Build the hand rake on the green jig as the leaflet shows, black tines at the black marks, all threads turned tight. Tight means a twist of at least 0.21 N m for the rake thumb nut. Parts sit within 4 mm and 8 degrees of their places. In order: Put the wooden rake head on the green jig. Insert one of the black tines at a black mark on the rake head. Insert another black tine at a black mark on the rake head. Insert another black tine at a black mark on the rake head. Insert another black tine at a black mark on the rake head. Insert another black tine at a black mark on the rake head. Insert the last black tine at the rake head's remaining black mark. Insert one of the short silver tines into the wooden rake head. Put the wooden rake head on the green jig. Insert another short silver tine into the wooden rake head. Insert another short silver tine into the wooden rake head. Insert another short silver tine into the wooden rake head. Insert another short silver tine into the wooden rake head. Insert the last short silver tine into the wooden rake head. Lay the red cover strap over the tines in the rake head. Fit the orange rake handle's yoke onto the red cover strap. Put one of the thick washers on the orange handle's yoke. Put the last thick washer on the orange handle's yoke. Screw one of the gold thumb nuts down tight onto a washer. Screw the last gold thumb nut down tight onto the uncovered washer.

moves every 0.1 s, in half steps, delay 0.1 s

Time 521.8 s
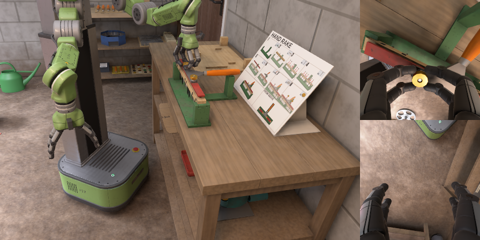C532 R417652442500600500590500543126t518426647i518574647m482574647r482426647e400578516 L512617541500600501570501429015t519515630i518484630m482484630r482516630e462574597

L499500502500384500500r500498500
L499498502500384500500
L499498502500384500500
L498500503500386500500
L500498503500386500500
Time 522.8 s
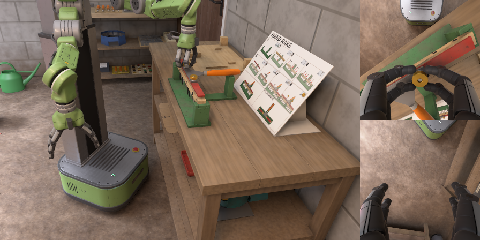C532 R417652442500600500590500543126t518426647i518574647m482574647r482426647e400578516 L512617541500600500529500596014t519515630i518485631m482485630r482515630e460563599

L499498502498384499500e500504500
L500496503498384499500e500502500
L499500504500384500500e502502501
L498498503499384502500e500500500
L499498502500386500500
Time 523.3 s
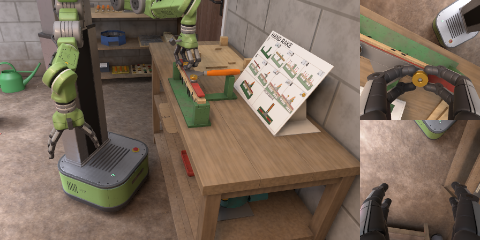C532 R417652442500600500590500543126t518426647i518574647m482574647r482426647e400579516 L512617541500600500432500574014t519515630i518485631m482485630r482515630e461563599

L499498502500384500500
L499498502498384499500
L499500504498384499500
L499500504500384500500
L498498503500384500500
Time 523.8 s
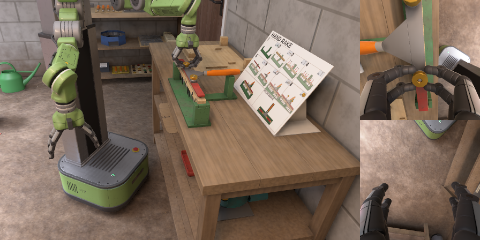C532 R417652442500600500590500543126t518426647i518574647m482574647r482426647e400579516 L512617541500600500402500480014t519515630i518485631m482485630r482515630e460559599

L499498502500386500500
L499498502500388500500t500498500i500503500m500502500r500497500
L499498502500408500500t500496500i500505500m500505500r500495500
L499498504500432500500
L499500504500462500500t500496500i500505500m500505500r500495500
